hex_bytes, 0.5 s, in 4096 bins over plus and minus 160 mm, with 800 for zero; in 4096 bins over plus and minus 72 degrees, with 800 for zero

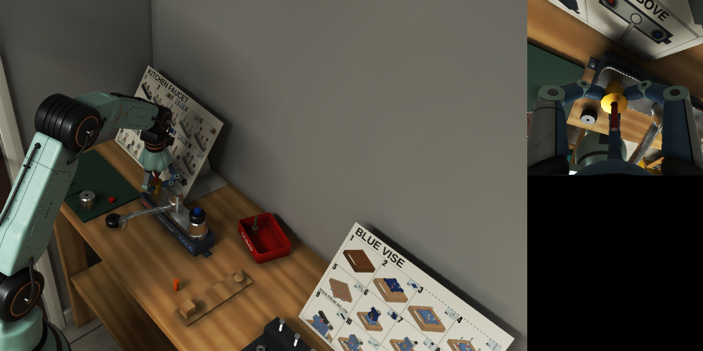R -216 1041 1176, 0 100 0, 64 0 -77, 29, tips 0 -24 131, 19 11 132, -19 10 132. Base. Camera 1125, 7 63 77, 99 -11 0

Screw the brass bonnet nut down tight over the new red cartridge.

7F87F3803800809D26E5A800800800800800800800800800800800800
